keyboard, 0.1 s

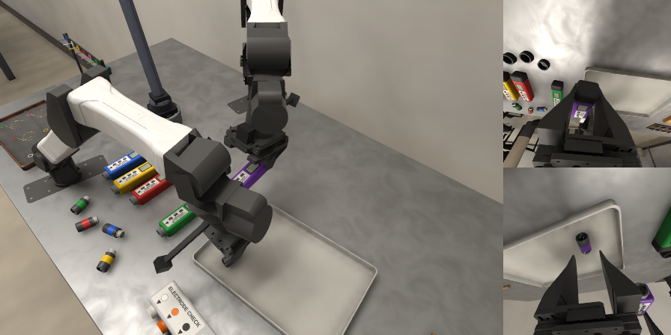R -45 571 326, 29 92 27, -66 -1 75, 42. L 26 500 501, -16 98 -14, 73 2 -68, 34. Camera 620, 0 72 69, 100 0 0

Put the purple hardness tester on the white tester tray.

R> a13 r13 s7 e2 L> d8 f7 s19 k2 q1 j1 x10
